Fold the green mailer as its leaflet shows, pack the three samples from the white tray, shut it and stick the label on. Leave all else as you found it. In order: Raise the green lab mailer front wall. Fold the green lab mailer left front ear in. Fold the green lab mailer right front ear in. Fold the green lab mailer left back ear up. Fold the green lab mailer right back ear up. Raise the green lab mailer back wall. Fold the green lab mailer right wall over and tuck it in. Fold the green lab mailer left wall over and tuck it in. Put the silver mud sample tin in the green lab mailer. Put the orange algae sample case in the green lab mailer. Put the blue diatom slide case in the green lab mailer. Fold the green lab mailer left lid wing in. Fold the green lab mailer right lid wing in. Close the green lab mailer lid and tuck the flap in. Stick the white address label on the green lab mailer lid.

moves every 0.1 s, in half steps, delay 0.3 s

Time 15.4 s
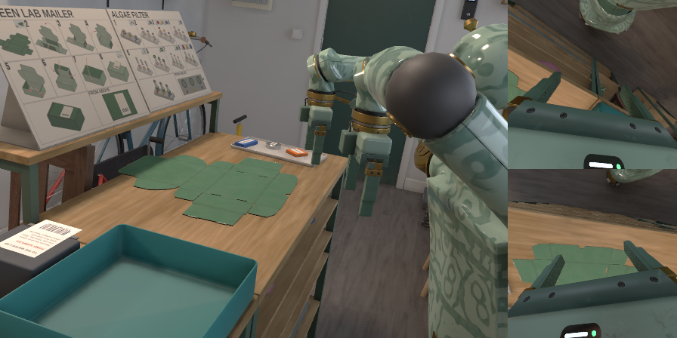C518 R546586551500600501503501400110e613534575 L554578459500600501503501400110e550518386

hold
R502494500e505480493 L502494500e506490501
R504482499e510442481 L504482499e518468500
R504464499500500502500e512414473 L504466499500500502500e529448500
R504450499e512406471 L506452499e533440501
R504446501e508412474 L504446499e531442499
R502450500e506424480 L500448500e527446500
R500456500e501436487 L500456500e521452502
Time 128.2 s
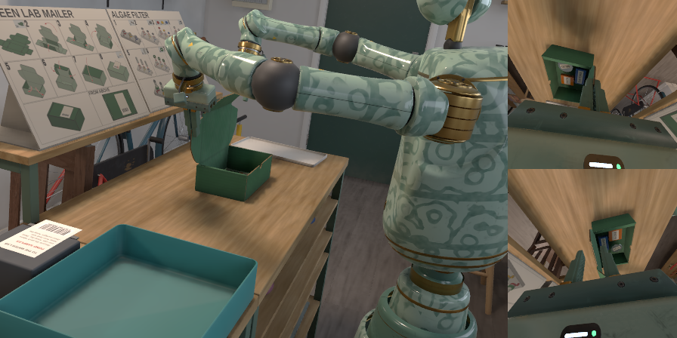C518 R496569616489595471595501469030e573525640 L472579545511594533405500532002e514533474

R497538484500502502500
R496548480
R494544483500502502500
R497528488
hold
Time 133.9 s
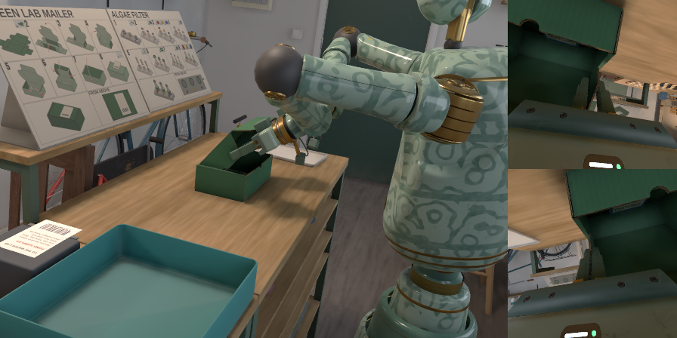C518 R512589596423557528467500406002e573521639 L496590549422557525471503404016e515528474

L528470471493514495500
L500482465487524489500
L487490468482530485500
L487488476482532485505
L490480482482532485500
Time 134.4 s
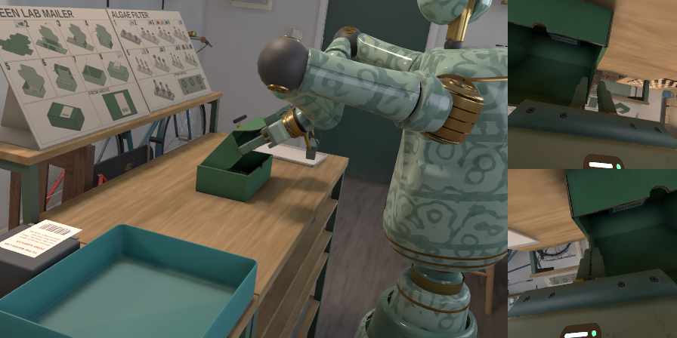C518 R512589595422557527467500406002e573521639 L502585545425560529464500407019e516524470

L488474482483532487500
L488470484483532487500
L489470488482532485504
L490472492482532485500
L493476495483532487500
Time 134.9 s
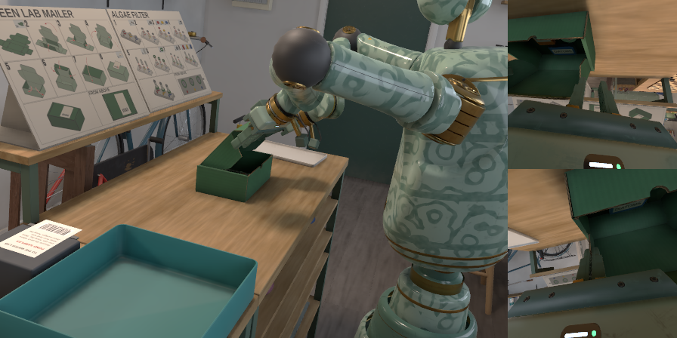C518 R512589595423557527467500406002e573522639 L498580539443573537439492421024e521519451

L496478501483532487500
L499478506483534487504
L501480512482534485500
L502482516482532485507
L504484520482532485500
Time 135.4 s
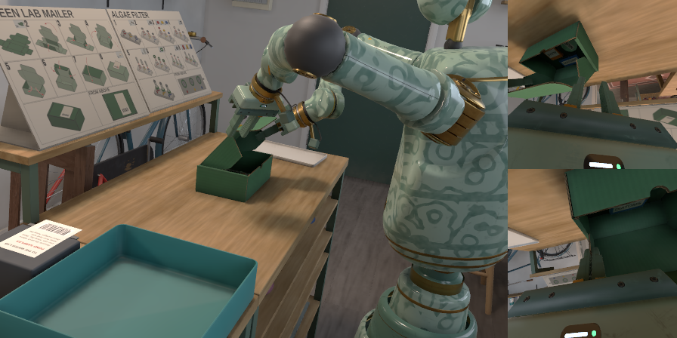C518 R512589595423557527467501406002e573522639 L496573538467586538416491446032e525512446

L507486523483532487508
L506488527483532487500
L507488531483532487507
L508490535483532487500
L510494535483530487506
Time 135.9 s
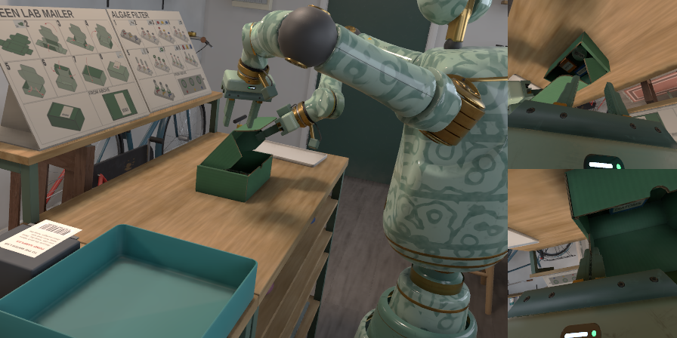C518 R512589595423557527467501406002e573521639 L497569543487594531404496471047e522511454

L509498533483530487500
L510500535483532487500
L510504537483532487500
L511506541483532487500
L512506543483530487500
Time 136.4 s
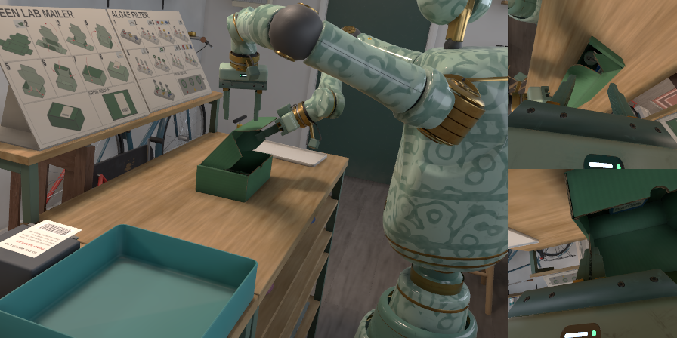C518 R512589595423557527467501406002e573521639 L499568553508598516400507503060e519511476

L512508543483530487500e508534592
L510514537485526489500e508548580
L510524526490520492500e505546560
L511536512495512497500e498540529
L513544501e492536500
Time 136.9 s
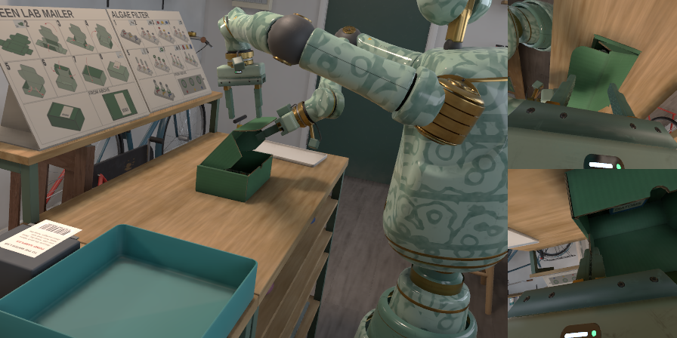C518 R512589595423557527467501406002e573522639 L502570563521598498406521526060e520515495

L507528496500500500500
hold
L502502500
hold
R500500500498500498516
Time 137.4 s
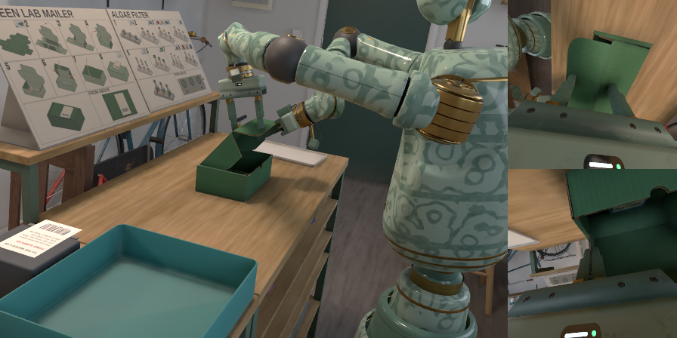C518 R511589595422557527467501406002e573522639 L504578565524597493409525532060e519525502

hold
R500498500500500500500
L502500500
R506496499
R527480492e509506512
R545464490500498498500e519502522
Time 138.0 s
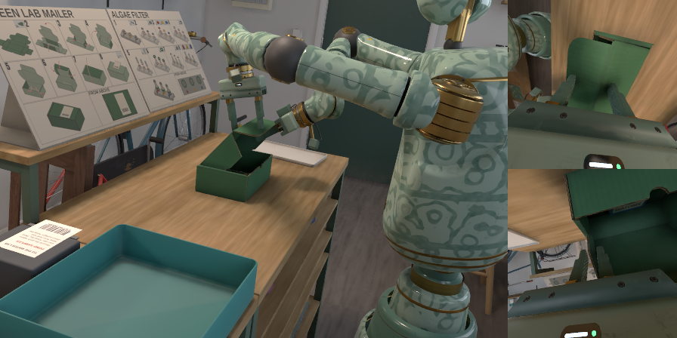C518 R511590595423557527467500406018e573522639 L504578565524597493409525532060e519525502

R538472512503486495500e543496544
R515488538504470491504e571492562
R501500543506462489500
R500500535506462489500
R498500529506462489500
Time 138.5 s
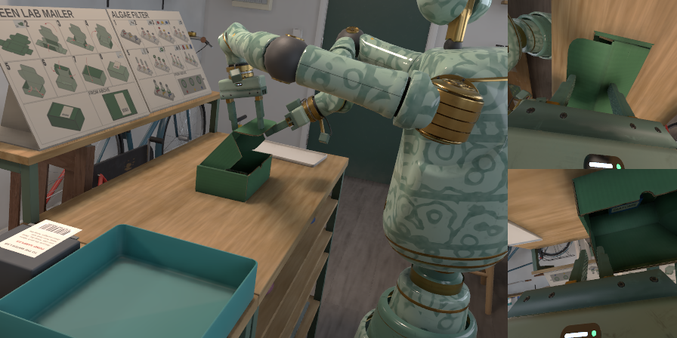C518 R518585595422558524471502404018e578522644 L504578565524597493409525532060e519525502

R496502528506462489504
R492502528508462488500e551496528
R490502527507462486505e539502520
R489504523505462487500e530502516
R489502517506462489504e519504510
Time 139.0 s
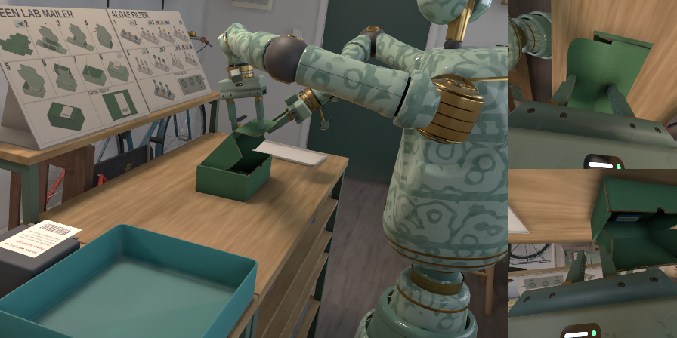C518 R517585606426567499509508401026e599520659 L504578565524597493409525532060e519525502

R489504513506462490500e507508505
R488506509506462489505e496504501
R489508505508462488500
R488510501508462488506
R487510497508462488500
